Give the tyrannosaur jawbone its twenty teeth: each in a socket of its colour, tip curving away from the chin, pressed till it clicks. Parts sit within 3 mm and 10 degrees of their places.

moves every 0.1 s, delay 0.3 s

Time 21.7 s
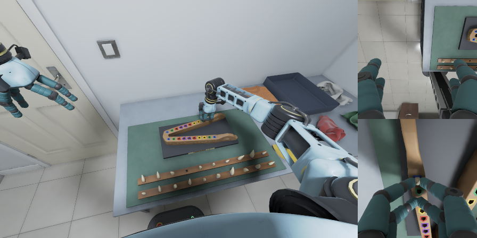C552 R537652371493600497523499403002t519491630i519510631m481505630r481495630e576579306 L405569316499600500598501520112t519566631i519434631m481434631r481566631e379538248 E488552

R501514499
R501506499
R501499498
R502497498
R501497498
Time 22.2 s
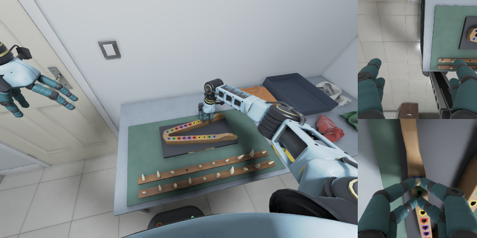C551 R537653372494600498523499403002t519492630i519510630m481505630r481495630e574580308 L405570317500600500598500520112t519566631i519434631m481434631r481566631e379539251 E488552

hold
R501498498
Rt500517492i500473485m500478487r500522487
Rt500514493i500478489m500483490r500517490
Rt500516492i500475486m500480488r500520488
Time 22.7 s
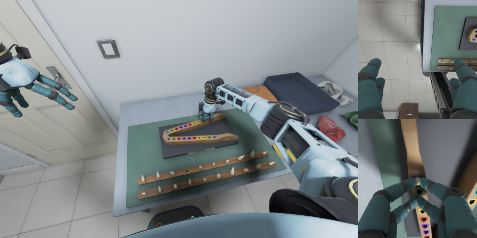C552 R537652370494600497523498403002t519492630i519510631m481505630r481495630e576579306 L405569317499600500598501520112t519566631i519434631m481434631r481566631e379538248 E488552

Rt500511495i500482492m500487493r500513493
R501498499
hold
Rt500512495i500480491m500485493r500515493
Rt500514493i500477488m500482490r500518490
Rt500517492i500474486m500479488r500521488
Rt500519490i500471483m500476485r500524485
Rt500521489i500468480m500474482r500526482
Rt500516492i500474486m500478487r500522487
Rt500506497i500491496m500492496r500508496
Rt500499500i500501500m500501500r500499500
Rt500497500i500503500m500503500r500497500
Rt500496500i500504500m500504500r500496500
hold
Rm500504500r500496500
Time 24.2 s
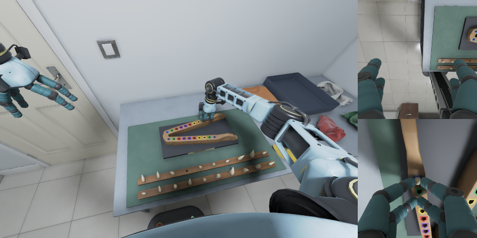C552 R537651370493600497523498403006t518490631i519512632m481507630r481493630e576579306 L405569316499600500598501520112t519566631i519434631m481434631r481566631e379538248 E488552

Rm500504500r500496500
R500498498t500497500i500502499m500506501r500494501
R499490497500499500500m500505501r500495501
R497483494500496500500m500504501r500496501
R491483485500489500500i500501500
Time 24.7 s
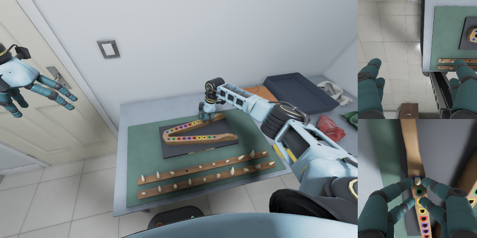C552 R537651370493600497523498403013t518486631i519515632m481512630r481488630e576579306 L405569316499600500598501520112t519566631i519434631m481434631r481566631e379538248 E488552

R483488474500479500500t500499500
R473494459500466500500
R463498445500455500500
R457499435500446500500
R453500429500441500500
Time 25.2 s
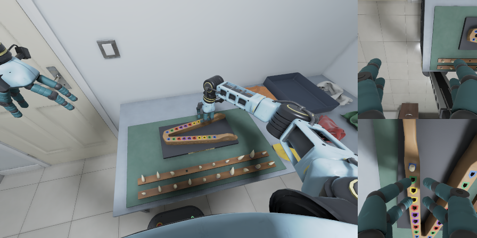C552 R534646366494600496534499406017t518483631i519517631m481516631r481484631e580577305 L405569316499600500598501520112t519566631i519434631m481434631r481566631e379538248 E488552

R453500428499438500500
R453500428499437501500
R453500430499437501500
R453500432499437501500
R452500433499437500500
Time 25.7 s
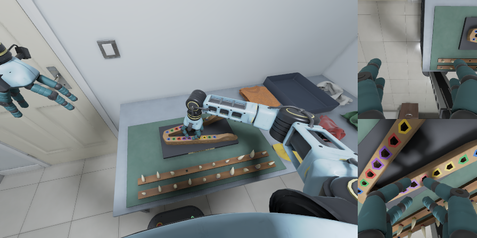C552 R514646337499600494594499467018t518483631i519517631m481516631r481484631e582579304 L405569317500600500598501520112t519566631i519434631m481434631r481566631e379538249 E488552

R452499435499437500500
R451499437499437500500
R451499439499437500500
R450500440499438500500
R450500443499440501500
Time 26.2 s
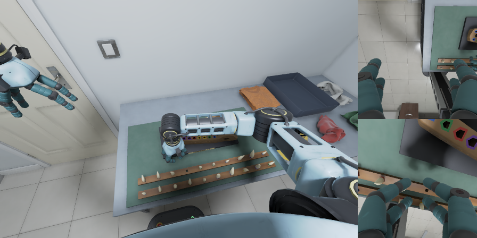C552 R493646308505600496582499558018t518483631i519517631m481516631r481483631e569582307 L405569317499600500598501520112t519566631i519434631m481434631r481566631e379538249 E488552

R454504449499446501500
R461509457499454501500
R472514469499466501500
R481516480499478501500
R491512489500489501500
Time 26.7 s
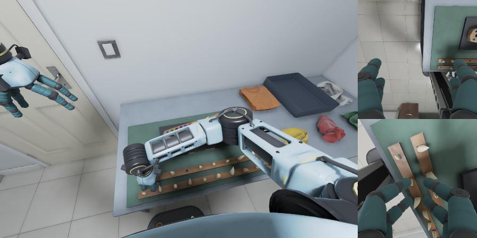C552 R474647286507600500513499599018t518483631i519517631m481516631r481483631e543582307 L405569317500600500598501520112t519566631i519434631m481434631r481566631e379538249 E488552

R497506495
hold
hold
R502513498499503500500
R503526498499505500500i500499500m500499500r500501500
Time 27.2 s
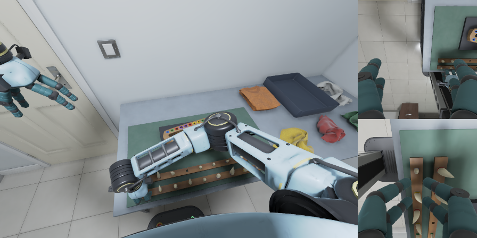C552 R465652277507600502479499598018t518483631i519517631m481516631r481483631e532582302 L405569317500600500598500520112t519566631i519434631m481434631r481566631e379538249 E488552

R503532498500505500500t500503499i500494498m500494498r500506498
R503528499t500500501i500499500m500499500r500501500e501514491
R502520499t500504499i500494498m500494498r500506498
R501514499t500503501i500497501m500497501r500503501
R501507499t500505500m500497501r500503501
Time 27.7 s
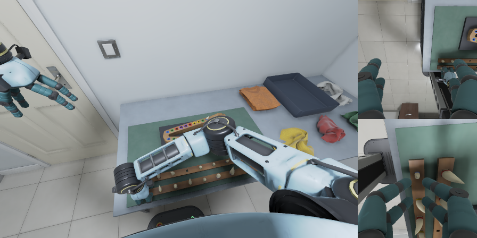C552 R466660277507600501484500599014t518484630i519514630m481514631r481486631e532585301 L405569317500600500598500520112t519566631i519434631m481434631r481566631e379538249 E488552

Rt500504500i500498501m500497501r500503501
Rt500505500i500496500m500496500r500504500
Rt501500500i500501500m500495500r500505500
Rt500499500m500495500r500505500
Rt500504498i500493497m500495498r500505498
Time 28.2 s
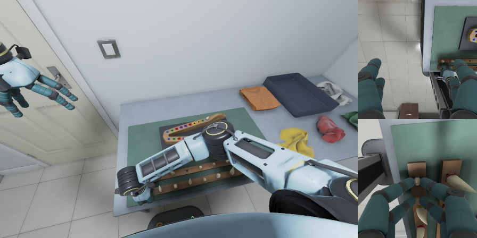C552 R466665277507600501484500599007t518488631i519511631m481510631r481490631e532588298 L405569317500600500598500520112t519566631i519434631m481434631r481566631e379538249 E488552

Rt500509496i500486494m500490494r500510494
R501498500t500512495i500482492m500486491r500514491
R501488499m500486492r500514492
R502475500500501500500t500510496i500484493m500487493r500513493
R506459502500505500500
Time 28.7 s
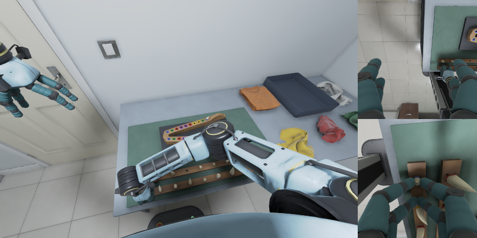C552 R466665277507600501484500599004t519490631i519510631m481506630r481494630e532588298 L405569317500600500598500520112t519566631i519434631m481434631r481566631e379538249 E488552

R511450506500511500500
R522454512500521500500
R532464518499532500500
R544479526499544500500e551501512
R552490532500554499500
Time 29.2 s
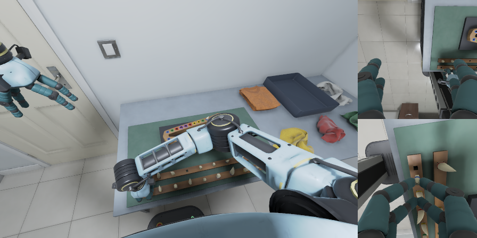C552 R468651278506600501492500600003t519490630i519510631m481505630r481494630e534584303 L405569317500600500598500520112t519566631i519434631m481434631r481566631e379538249 E488552

R556498535500559499500
R556500537500562499500
R555501539500562499500
R555501540500563499500
R554500542500562499500
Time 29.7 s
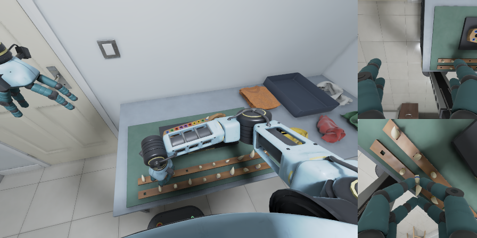C552 R487644290505600496560501580003t519490630i519510631m481505630r481494630e556583307 L405569317500600500598500520112t519566631i519434631m481434631r481566631e379538249 E488552

R553500543500562499500
R553500545500562499500
R553500546500562499500
R553500548500562499500
R553500549501561499500
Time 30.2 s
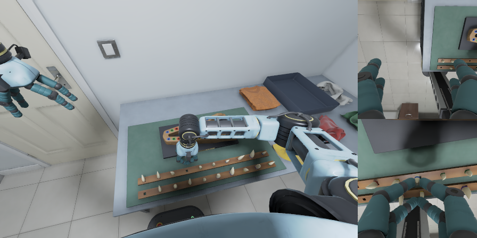C552 R508644306500600493600501508003t519490630i519510631m481505630r481494630e584582302 L405569317500600500598500520112t519566631i519434631m481434631r481566631e379538249 E488552

R552500549501558499500
R549500546501554499500
R541501538500545500500
R532503529501534500500
R520506517501521500500
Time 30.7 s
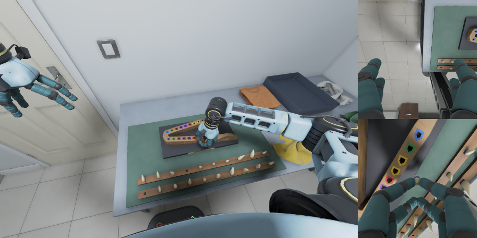C552 R532644330494600495559500419003t519490630i519510631m481505630r481494630e600577294 L405569317500600500598500520112t519566631i519434631m481434631r481566631e379538249 E488552

R511509508501511499500
R504507503
hold
hold
R500499498500500500500
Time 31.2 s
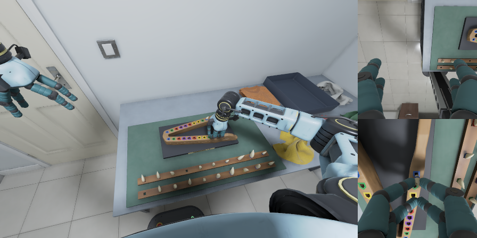C552 R543646340493600498522500402003t519490630i519510631m481505630r481494630e603575291 L405569317499600500598501520112t519566631i519434631m481434631r481566631e378538249 E488552

R500499498
R500499499500501500500
R499500499500504500500
R499500500500506500500
R499500500500505500500
R500501500
R500505499
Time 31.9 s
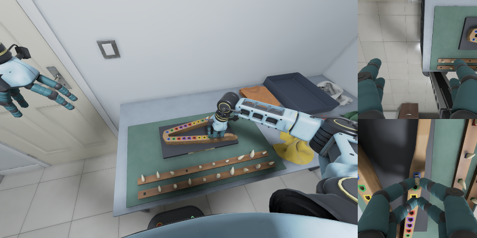C552 R543647340493600499520500402003t519490630i519510631m481505630r481494630e603576291 L405569317499600500598501520112t519566631i519434631m481434631r481566631e379538249 E488552

R500508498
hold
R500503499
hold
hold
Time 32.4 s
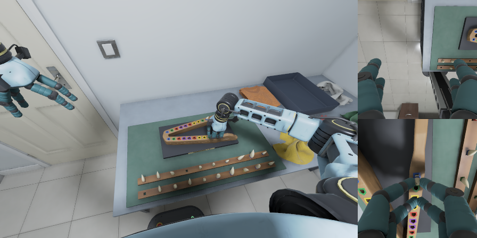C552 R543648340493600499515500401003t519490630i519510631m481505630r481494630e602576291 L405569317499600500598501520112t519566631i519434631m481434631r481566631e379538249 E488552

hold
R500503499t500515493i500476487m500479488r500521488
R500507499t500521489i500468480m500472481r500528481
R500511499t500521488i500468479m500471480r500529480
R500513499
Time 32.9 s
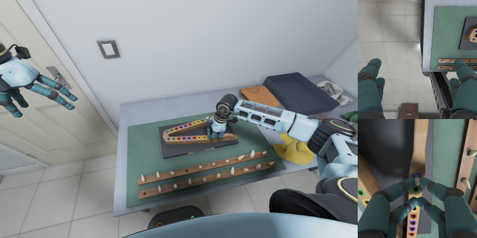C552 R543649340493600499515500401003t519490630i519510631m481505630r481495630e602577291 L405569317499600500598501520112t519566631i519434631m481434631r481566631e379538249 E488552

R500514498
R500516498
hold
R500513499
R500505498
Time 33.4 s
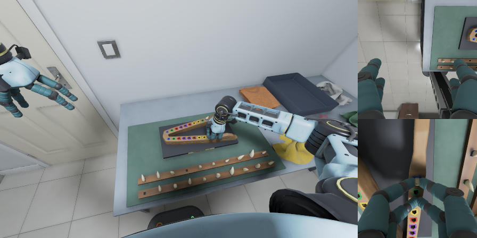C551 R543652342494600500515500401002t519491630i519509630m481505630r481495630e601578292 L405569317500600500598500520112t519566631i519434631m481434631r481566631e379538250 E488552

R501497498
R500496498
R500496498
hold
R500497498
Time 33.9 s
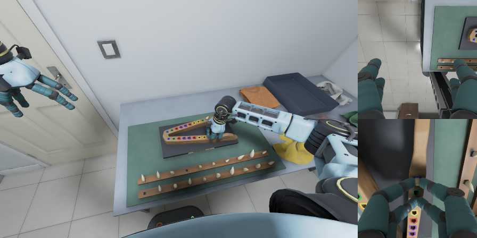C552 R543652341494600499515500401002t519491629i519509630m481505630r481495630e601578292 L404569317500600500598501520112t519566631i519434631m481434631r481566631e379538249 E488552

hold
hold
R500499499
hold
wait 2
L500500499
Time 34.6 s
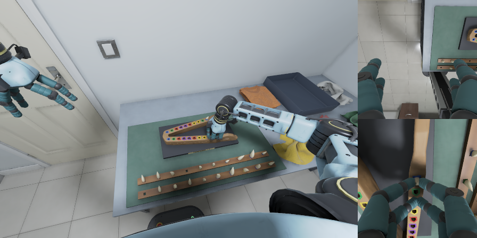C552 R543651340493600499515500401002t519491630i519509630m481505630r481495630e602578291 L405569316499600500598501520112t519566631i519434631m481434631r481566631e378538248 E488552

hold
Rm500472480r500528480
Rm500473480r500527480
Ri500470481m500475481r500525481
Rt500510496i500485493m500489493r500511493
Rt500499500i500501500m500504500r500496500
Rt500498500i500502500m500506501r500494501
R500499498t500497500i500502500m500506501r500494501
hold
Ri500501500m500502500r500498500
R500492498500498500500t500495500i500505500m500507500r500493500
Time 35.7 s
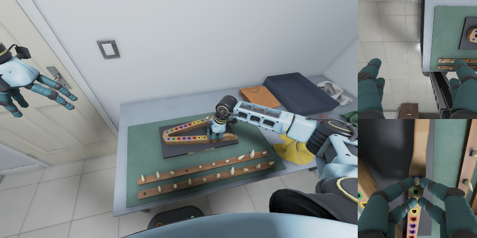C552 R543651340493600499515500401007t519488630i519511631m481509630r481491630e602578291 L405569317499600500598501520112t519566631i519434631m481434631r481566631e378538249 E488552

R500481496500493500500m500507501r500493501
R500475491500484500500t500497501i500505501
R500477486500474500500
R501484480500462500500i500502500
R502492476500452500500i500501500
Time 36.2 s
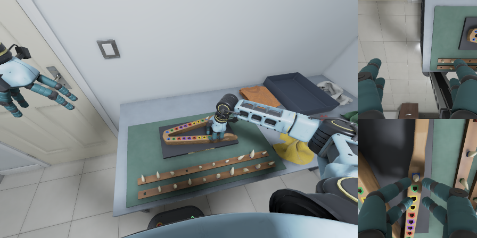C552 R543648340493600499520500402017t519483630i519515631m481517630r481483630e603577291 L405569317499600500598501520112t519566631i519434631m481434631r481566631e379538249 E488552

R503497473500445500500
R504499472499441500500m500499500r500501500
R505500473499439500500
R506500474499438500500
R507500476499438500500
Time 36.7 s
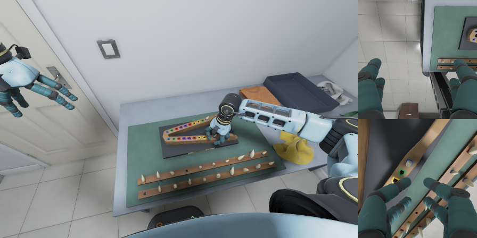C552 R544642330496600495575500434019t519483631i519518631m481518631r481482631e606573289 L405569317499600500598501520112t519566631i519434631m481434631r481566631e379538249 E488552

R506499477499439500500
R506499479500439500500
R505500481500439500500m500501500
R505500483500439500500
R504500484499439500500
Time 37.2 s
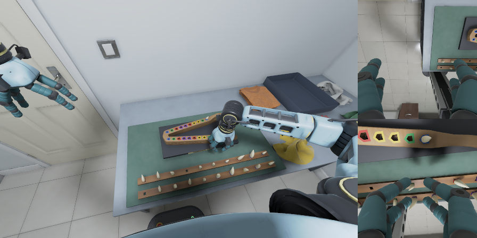C552 R546643320502600493598500521019t519483631i519518631m481517631r481483631e609570286 L405569317499600500598501520112t519566631i519434631m481434631r481566631e379538249 E488552

R503499485499439500500
R501500486499439500500
R500506488500444500500
R499515489500452500500e499501501
R499522492500464500500
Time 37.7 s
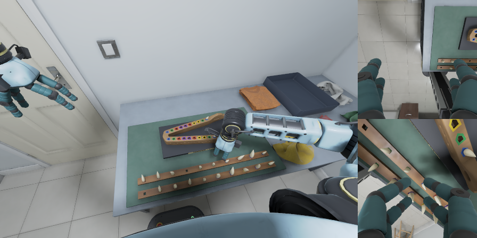C552 R548643314506600497550500587019t519483631i519518631m481518631r481483631e612568284 L405569317499600500598501520112t519566631i519434631m481434631r481566631e379538249 E488552

R499524494500475500500
R499519496500485500500
hold
hold
hold
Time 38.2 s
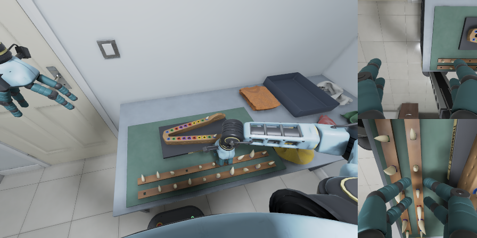C552 R548650310507600501482500598019t519483631i519518631m481518631r481483631e612569283 L405569317499600500598501520112t519566631i519434631m481434631r481566631e379538249 E488552

R500502499
R501514499500502500500
R501526498500504500500t499501500
R501531498t499504499i500494499m500495499r500505499
R500528498t500501500i500499500m500498500r500501500
R500520499t500504498i500494498m500494498r500505498
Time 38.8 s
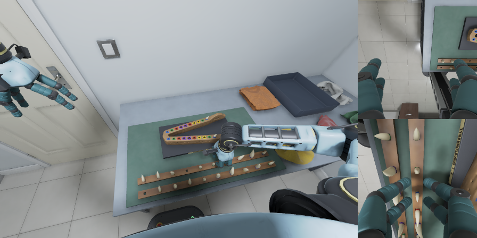C552 R547653309507600502479500598019t519483631i519518631m481518631r481483631e611571284 L405569317499600500598501520112t519566631i519434631m481434631r481566631e379538249 E488552

R500513499t500504500i500496500m500496500r500504500
R500507499m500497501r500503501
Rt500503501i500497501m500498501r500502501
Rt500498501i500502501m500497501r500503501
Rt500498500m500496500r500504500
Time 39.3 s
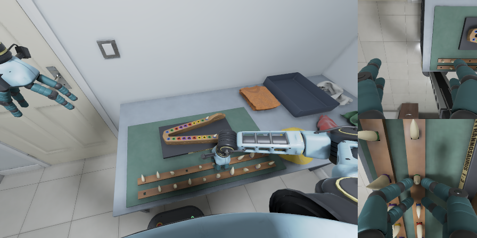C552 R548664309507600501482500598010t519487630i519513630m481513630r481487630e608575285 L405569317499600500598501520112t519566631i519434631m481434631r481566631e379538249 E488552

Rm500495500r500505500
Rm500495500r500505500
Rm500495500r500505500
Rt500504499i500493498m500495498r500504498
Rt500505500i500494500m500497500r500503500
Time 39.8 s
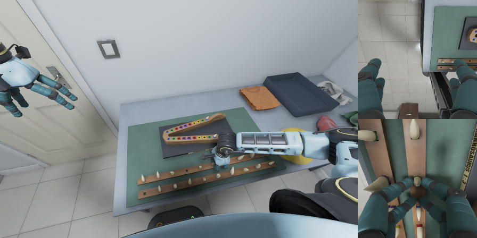C552 R547665309507600501482500598011t518486631i519514631m481509631r481491631e608576285 L405569317499600500598501520112t519566631i519434631m481434631r481566631e379538249 E488552

hold
Rt500502499i500496498m500494498r500506498
Rt500506497i500489494m500488494r500512494
Rt500509495i500483491m500482490r500517490
R501498499i500484492
